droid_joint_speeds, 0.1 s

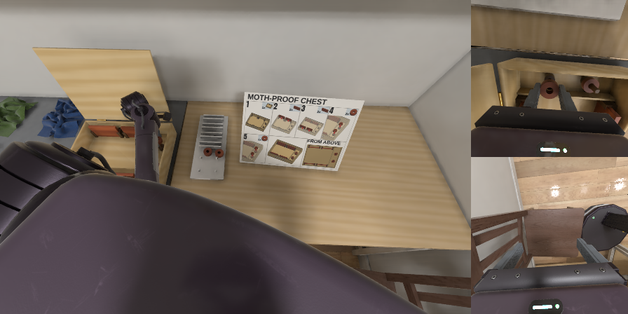R joints -3 2 91 98 18 -101 -133, 30 -609 913, 0 0 -100, -42 91 0, 110. L joints 7 9 40 82 27 -94 48, 371 537 880, 0 0 -100, -91 -42 0, 36. Torso joints 875. Base. Head 27 61. Camera 111 30 1569, 43 22 -87, 46 -89 0

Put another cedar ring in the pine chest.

[0.00, 0.00, 0.00, 0.00, 0.00, 0.00, 0.00, 0.00, 0.01, -0.03, 0.04, -0.06, -0.01, 0.08, -0.02, 1.00, -0.001, 0.000, 0.000, 0.00, 0.00, 0.00]
